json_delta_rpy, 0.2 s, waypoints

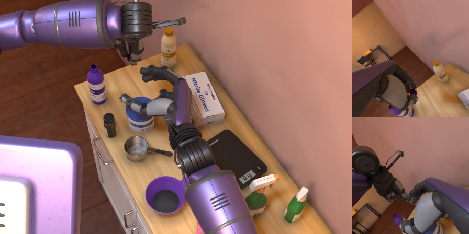R 697 471 227, -33 91 -25, 94 35 0, 84, tips 26 27 217, 41 137 220, 11 137 219, -17 70 116, -37 69 104. L 776 626 192, 2 2 -100, -21 -98 -2, 18, tips 26 -59 217, 42 -104 219, 11 -103 218, -18 -75 98, -39 -73 89. Camera 183 -345 1388, 37 46 -81, 79 -61 2

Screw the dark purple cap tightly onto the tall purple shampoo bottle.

{"right": {"position": {"x": 0.5, "y": 3.3, "z": -0.4}, "rotation": {"roll": 0.0, "pitch": -0.1, "yaw": -0.4}, "thumb": {"thumb_x": 0.1, "thumb_y": -0.3, "thumb_z": 0.0}, "index": {"index_x": 0.5, "index_y": 0.0, "index_z": -0.6}, "middle": {"middle_x": 0.0, "middle_y": 0.2, "middle_z": 0.0}, "little": {"little_x": 0.4, "little_y": 0.0, "little_z": 0.1}}, "left": {"position": {"x": -19.3, "y": 6.2, "z": 11.9}, "rotation": {"roll": -1.0, "pitch": 1.1, "yaw": 5.5}, "grip": 0.02, "thumb": {"thumb_x": 1.3, "thumb_y": -9.4, "thumb_z": -2.5}, "index": {"index_x": -1.0, "index_y": 4.9, "index_z": -1.6}, "middle": {"middle_x": -0.1, "middle_y": 3.0, "middle_z": -1.3}, "ring": {"ring_x": -0.4, "ring_y": -0.4, "ring_z": -0.1}, "little": {"little_x": 0.7, "little_y": 0.0, "little_z": -0.1}}}
